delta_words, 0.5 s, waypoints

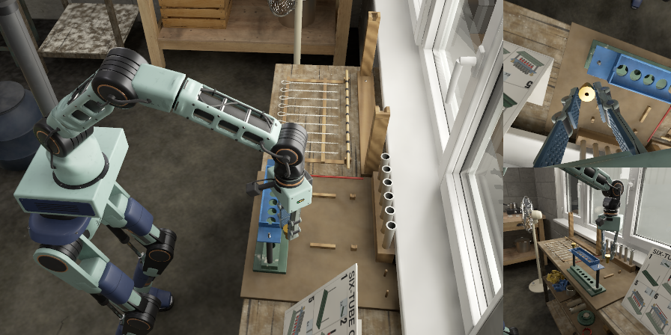R 48 1000 706, 1 100 0, -46 0 89, 26. Base. Camera 2017, -3 74 67, 100 4 0

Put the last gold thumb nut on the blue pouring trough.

R left 23 up 28 away 6 ccw 47 close 13 B500500500
